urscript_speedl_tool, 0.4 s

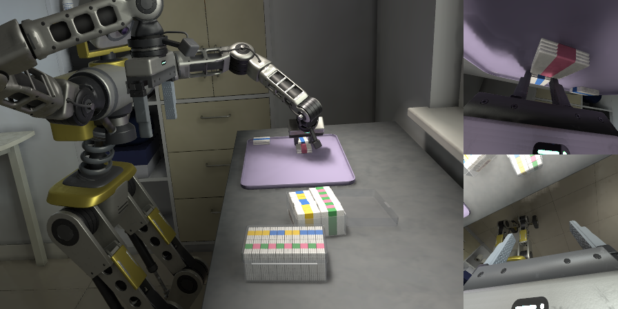R -152 210 822, 0 100 0, -24 0 -97, 110. L 205 497 1512, -1 70 71, -100 0 -1, 38. Base. Camera 518, -3 33 94, 100 8 0

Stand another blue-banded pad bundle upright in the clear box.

speedl(in_tool([0.000, 0.000, 0.000, 0.00, 0.00, 0.00]), a=5) # right
rq_move(0) # right
speedl(in_tool([-0.024, 0.000, -0.029, 0.00, 0.00, 0.00]), a=5) # left
rq_move(171) # left
set_base([0.000, 0.000, 0.000])
